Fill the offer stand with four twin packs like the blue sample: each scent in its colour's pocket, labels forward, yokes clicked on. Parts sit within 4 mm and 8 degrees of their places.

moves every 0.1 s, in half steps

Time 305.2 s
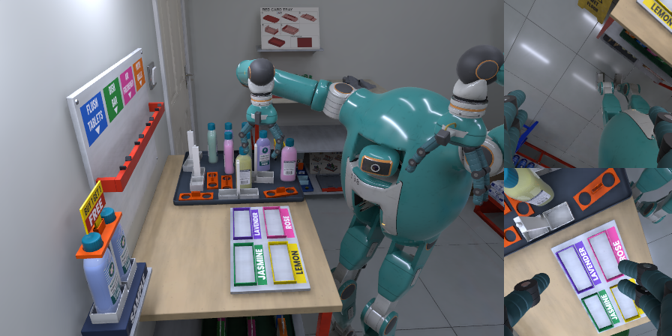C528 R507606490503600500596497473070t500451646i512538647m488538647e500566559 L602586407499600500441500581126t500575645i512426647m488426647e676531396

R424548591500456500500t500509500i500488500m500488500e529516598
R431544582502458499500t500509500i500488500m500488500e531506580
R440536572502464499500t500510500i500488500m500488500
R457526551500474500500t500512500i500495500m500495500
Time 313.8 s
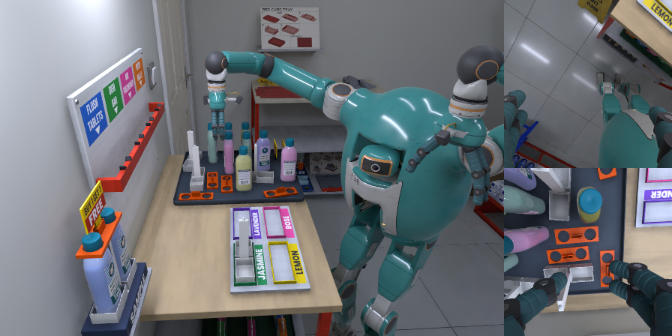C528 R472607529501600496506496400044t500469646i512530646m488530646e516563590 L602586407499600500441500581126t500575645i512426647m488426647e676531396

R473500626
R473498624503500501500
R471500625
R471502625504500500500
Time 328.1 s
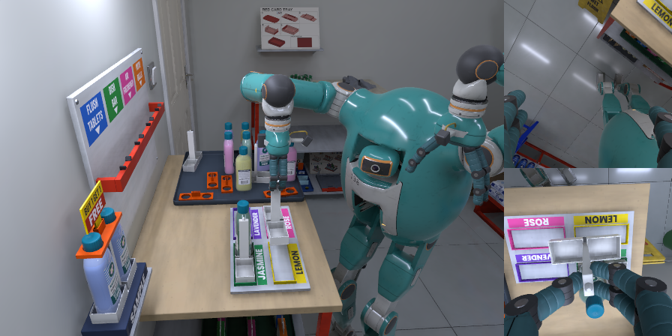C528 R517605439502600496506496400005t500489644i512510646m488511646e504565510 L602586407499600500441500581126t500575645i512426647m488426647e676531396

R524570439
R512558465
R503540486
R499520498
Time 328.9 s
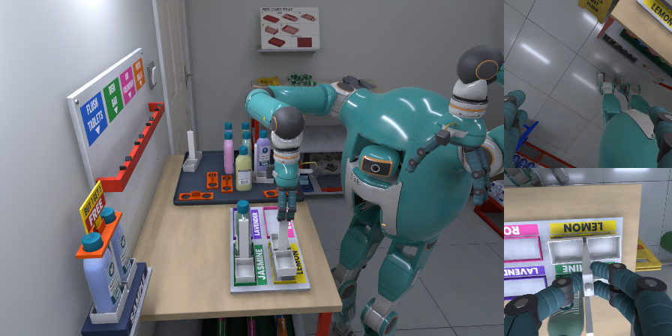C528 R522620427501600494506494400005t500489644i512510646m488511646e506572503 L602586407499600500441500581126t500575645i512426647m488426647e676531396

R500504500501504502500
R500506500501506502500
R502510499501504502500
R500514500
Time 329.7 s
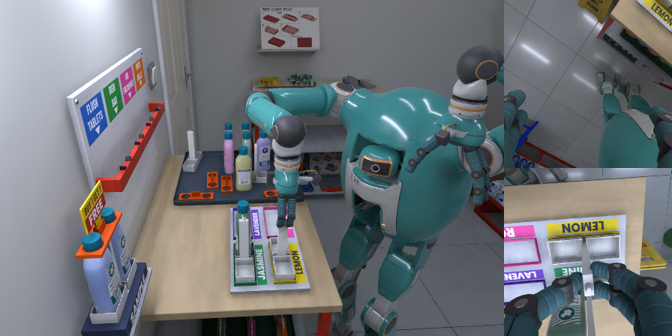C528 R521625427500600495503495400005t500489644i512510646m488511646e506574502 L602586407499600500441500581126t500575645i512426647m488426647e676531396

R500506500
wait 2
Rt500509496i500492497m500492497
Rt500503499i500497499m500497499
Rt500499500i500501500m500501500
Rt500498500i500502500m500502500
Rt500498500i500502500m500502500
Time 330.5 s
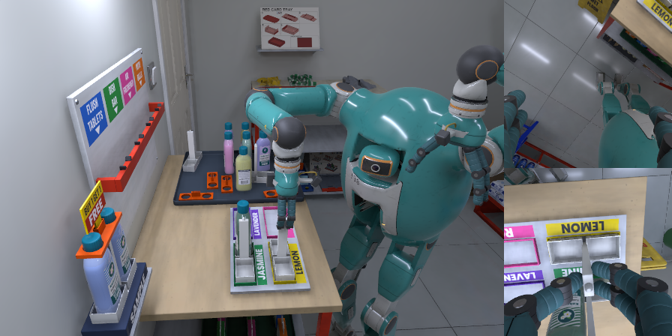C528 R522626427500600495503495400008t500487645i512512646m488512646e506574503 L602586407499600500441500581126t500575645i512426647m488426647e676531396

hold
R500498500t500497500i500503500m500503500
R500486500t500495500i500506500m500505500
R500470500
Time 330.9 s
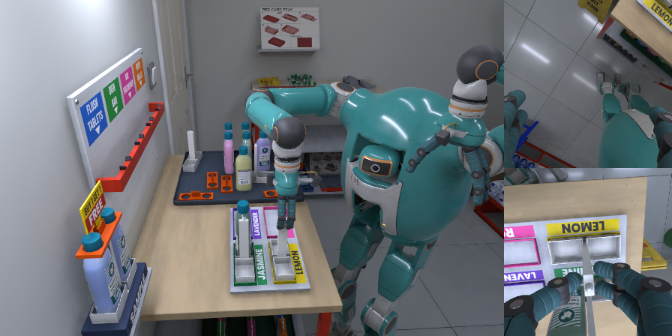C528 R522625427500600495503495400013t500485645i512514646m488515646e506574503 L602586407499600500441500581126t500575645i512426647m488426647e676531396

R500452504t500488501i500512501m500512501
R497440514502496499500t500487501i500513501m500513501
R489440538502490499500i500511500
R481450567502484499500t500494500m500506500
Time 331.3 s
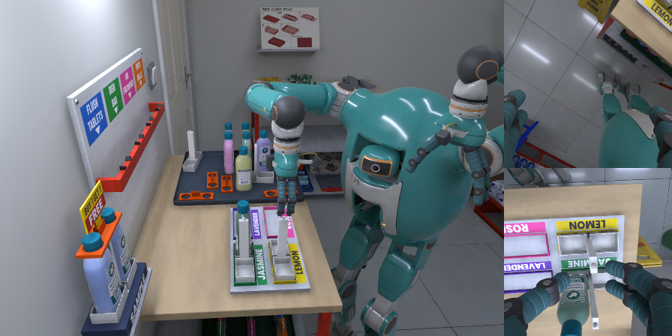C528 R521614429500600495506495400037t500472645i512526647m488526647e506568506 L602586407499600500441500581126t500575645i512426647m488426647e676531396

R474462594500476500500e469482587
R468474611502470499500e470488606
R467486620504468499500
R468494622504468499500
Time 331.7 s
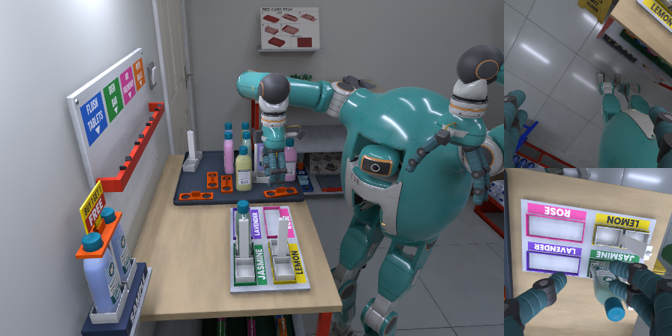C528 R514607454500600496527496404045t500468645i512530646m488530647e499566527 L602585407499600500441500581126t500575645i512426647m488426647e676530397

R468502622503468501500
R466500622503466501500
R468500622504466499500
R467500620504468499500
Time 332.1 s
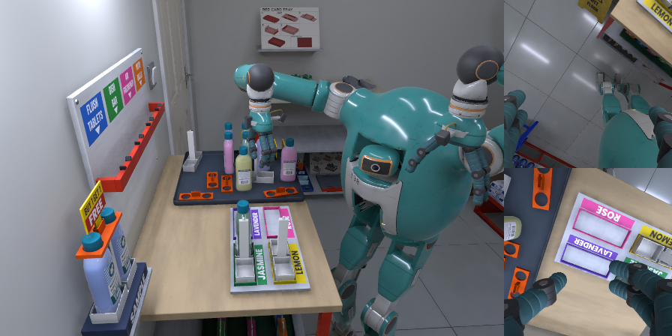C528 R506607480501600497551497414045t500468645i512530646m488530647e499568554 L602586407499600500441500581126t500575645i512426647m488426647e676530396

R467500620503468501500e534490617
R467500620503468501500e546484615
R467502620503468501500
R468504617503468501500
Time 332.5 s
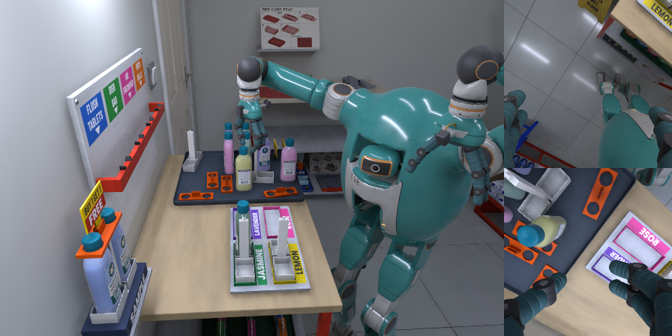C528 R498607507500600498570498428045t500468645i512530646m488530647e508565580 L602586407499600500441500581126t500575645i512426647m488426647e676531396

R472516601504472500500
R477524580503478501500
R486528548502486499500
R494526524502494499500
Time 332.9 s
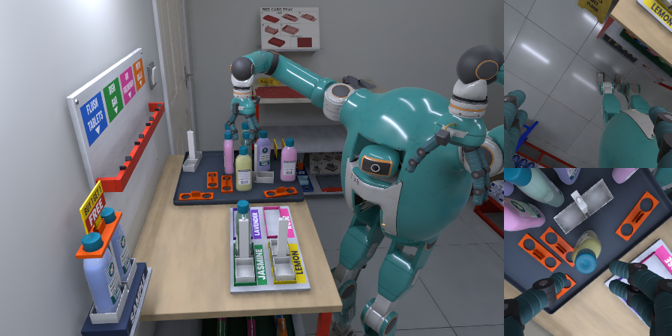C528 R494612524500600499581499441045t500468645i512530646m488530647e519562594 L602586407499600500441500581126t500575645i512426647m488426647e676531396

R497516508
hold
hold
hold
R502510499
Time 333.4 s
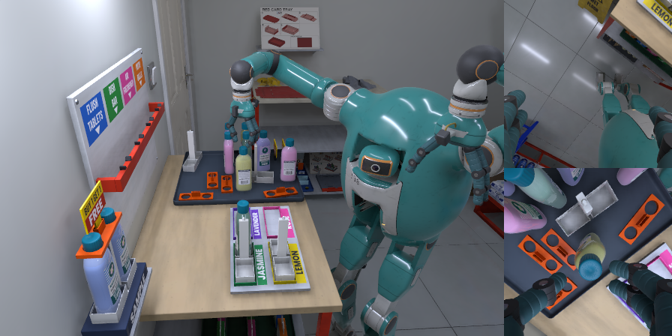C528 R493614525500600500581500441045t500468645i512530646m488530647e520562594 L602586407499600500441500581126t500575645i512426647m488426647e676531396

R502520499t500504500i500496500m500496500
R500526500t500507499i500495499m500494499
R500528500t500503500i500497500m500497500
R500526500t500509500i500491500m500491500
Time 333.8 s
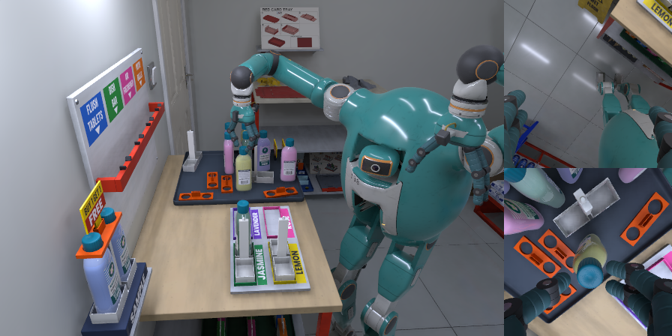C528 R493619525500600500581500441036t500473645i512527646m488526646e520563595 L602586407499600500441500581126t500575645i512426647m488426647e676531396

R500522500498498501500t500510500i500489500m500489500
R500512500t500503499i500498499m500497499
Rt500513495i500491497m500490496
Rt500522490i500483494m500483493
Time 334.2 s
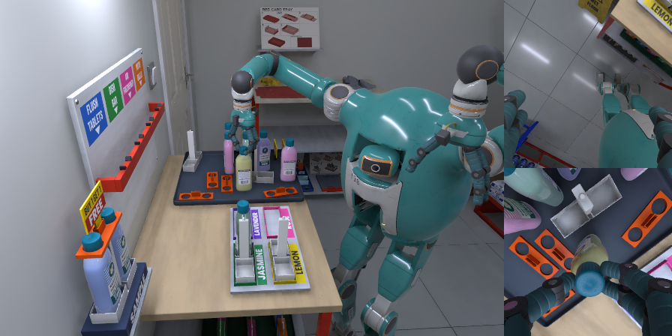C528 R493622525500600499581500442023t500480644i512521646m488520646e520563595 L602586407499600500441500581126t500575645i512426647m488426647e676531396

Rt500527487i500479492m500479492
hold
Ri500480492m500479492
hold
hold
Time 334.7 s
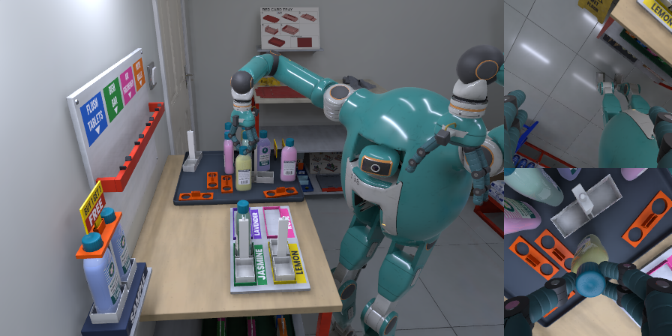C528 R493622525500600499581499442020t500482644i512519645m488518646e520563595 L602586407499600500441500581126t500575645i512426647m488426647e676531396

R500484500
R500466500500502500500
R502444493500504500500
R507430478500510500500
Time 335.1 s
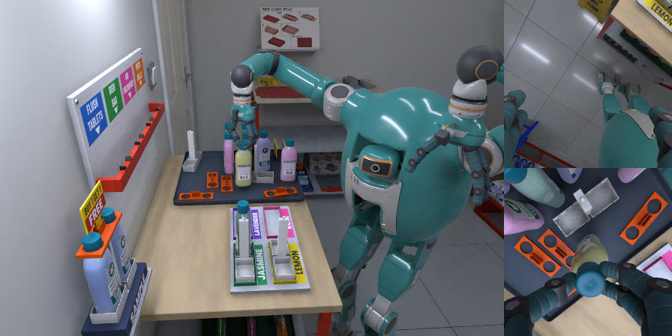C528 R493615525500600499580499441020t500482644i512519645m488518646e520563594 L602586407499600500441500581126t500575645i512426647m488426647e676531396

R514424447500522500500
R520424419500534500500e440504427
R528432399497544499500e437500409
R533438391496548500500e443492397
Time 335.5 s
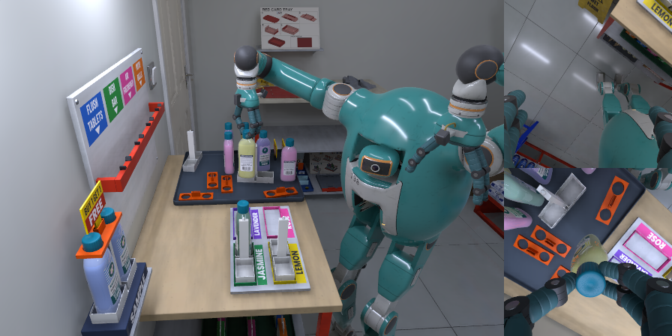C528 R498599509500600498564499424020t500482644i512519645m488518646e509563580 L601586407500600500441500581126t500575645i512426647m488426647e676531396

R535446390494552500500e454488398
R536448392489554500500e468480401
R534454395487554499500e481474411
R535456396486552497500
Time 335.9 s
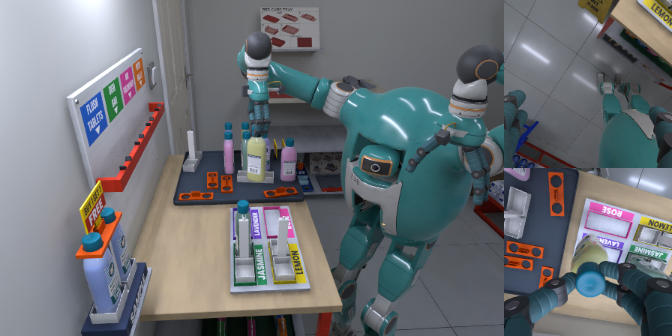C528 R505589488499600494535494407020t500482644i512519645m488518646e502559558 L602586407499600500441500581126t500575645i512426647m488426647e676530397

R533458397483554496500
R533460395483554496500
R533460395484554493500
R533462395484554491500
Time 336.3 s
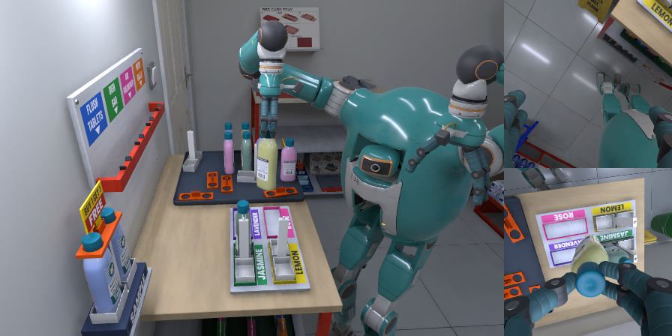C528 R513579463498598483490483402020t500482644i512519645m488518646e502553539 L602586407500600500441500581126t500575645i512426647m488426647e676530397

R533466391486554492500e521468415
R533474386488552492500e529468408
R533490385493550492500e534478399
R529510390499546492500e538488399
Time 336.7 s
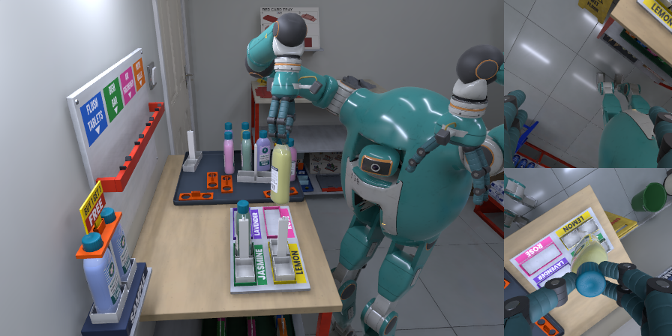C528 R520574441497597477457478413020t500482644i512519645m488518646e508547518 L602586407499600499441500581126t500575645i512426647m488426647e676530397

R521534409506534493500e536502409
R511552429509522496500e529514425
R501584448516512496500e520534435
R496608461520504497500e514550441
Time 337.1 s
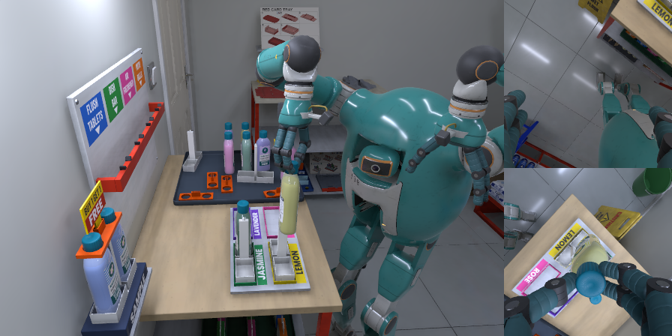C528 R524586421497599486436488424020t500482644i512519645m488518646e515551500 L602586407500600500441500581126t500575645i512426647m488426647e676531396

R493612471518500497500e510554453
R494604479514500497500e505552464
R497574486e501536480
R500548496504500499500
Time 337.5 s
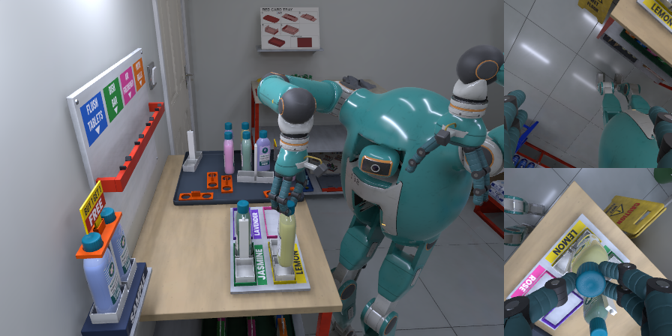C528 R523608416499600497435497424020t500482644i512519645m488518646e517561492 L602586407499600500441500581126t500575645i512426647m488426647e676531396

R500518500
hold
R500498500
hold
hold
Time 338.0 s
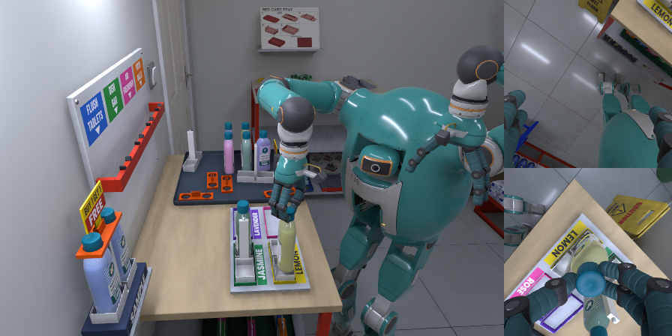C528 R523611416500600498435498424020t500482644i512519645m488518646e517563491 L602586407499600500441500581126t500575645i512426647m488426647e676531396

R498502507501498502500
R496508512
R497514510
R500518504
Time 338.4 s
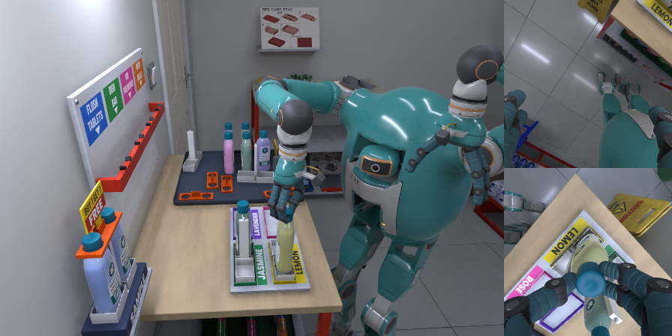C528 R523613418499600498436498423020t500482644i512519645m488518646e515563493 L602586407499600500441500581126t500575645i512426647m488426647e676531396

R501522502
R500524500
R500522500
R500518500
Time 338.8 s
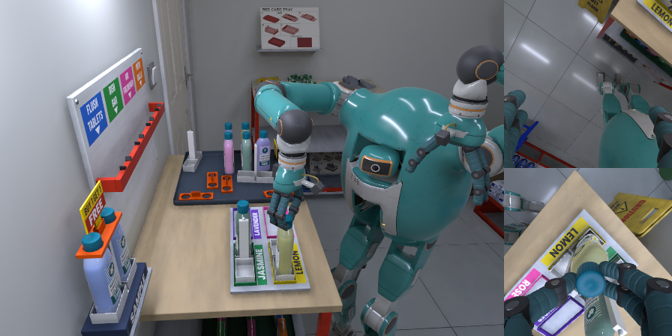C528 R523618418499600498436498423020t500482644i512519645m488518646e514566493 L602586407499600500441500581126t500575645i512426647m488426647e676531396

R500510500
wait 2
Rt500513495i500489496m500489496
Rt500499500i500499500m500499500
Rt500499500i500501500m500501500
Rt500498500i500502500m500502500
Ri500502500m500502500
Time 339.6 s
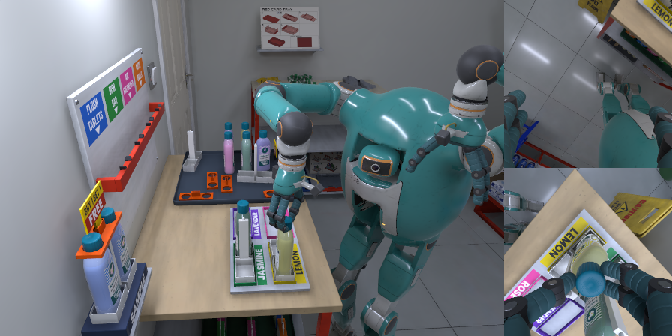C528 R523619418499600498436498423024t500479644i512521646m488521646e514567493 L602586407499600500441500581126t500575645i512426647m488426647e676531396

hold
R500494500t500494500i500507500m500507500
R500478500t500493501i500508500m500508500
R500460504t500492501i500508500m500508500
R499444513500498500500t500494501i500504501
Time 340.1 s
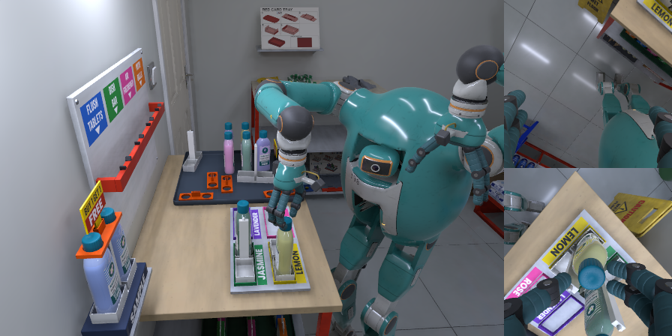C528 R523615418499600498436498423039t500472645i512529646m488528646e514565493 L602586407499600500441500581126t500575645i512426647m488426647e676531396

R495444536502496499500
R490456568502492499500e470470561
R484472598500486500500
R479486619500484500500
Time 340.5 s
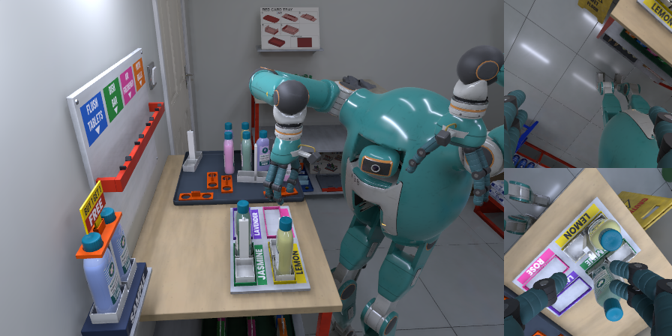C528 R520605432498600498441498419045t500469645i512531647m488531646e508559506 L602586407499600500441500581126t500575645i512426647m488426647e676531396

R479498630502482499500
R480504632501482497500
R479504630501482497500e477504629
R477502631502482499500e490500630
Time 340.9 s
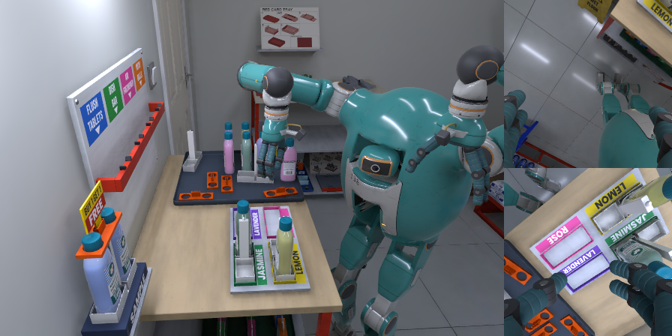C528 R515605460499600498453497412045t500469645i512531647m488531646e500560533 L602586407499600500441500581126t500575645i512426647m488426647e676531396

R480502632502482499500e503500632
R480504632504482499500
R478502633502482499500
R478504633501482497500
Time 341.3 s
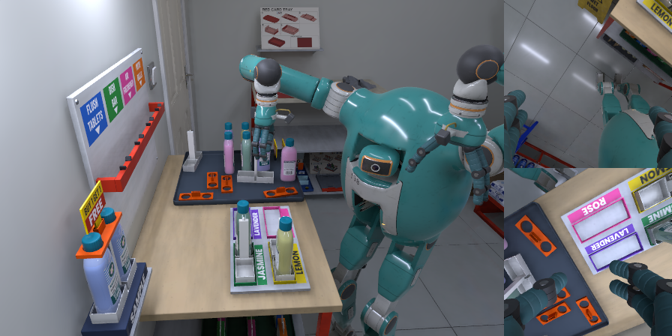C528 R511605485498600498464498407045t500469645i512531647m488531646e503561563 L602586407499600500441500581126t500575645i512426647m488426647e676531396

R479502630502484499500
R479502630504484499500
R479502630504482499500
R479502630502482499500
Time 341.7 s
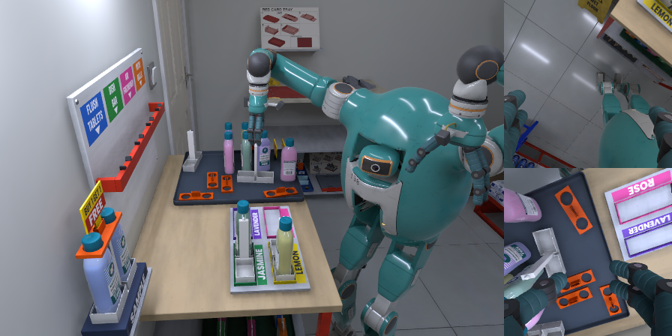C528 R505606518500600499478499403045t500469645i512531647m488531646e518560591 L602586407499600500441500581126t500575645i512426647m488426647e676531396

R479502630500482500500
R479502630502482499500
R477500631503482501500e604490559
R477500631503482501500e595498547
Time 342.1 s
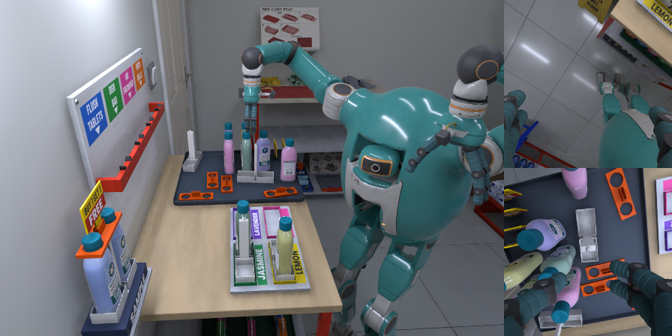C528 R501607546500600499491499400045t500469645i512531647m488531646e542556608 L602586407499600500441500581126t500575645i512426647m488426647e676531396

R479502630502482499500
R479504630502482499500
R480512621503482501500
R484522603503484501500
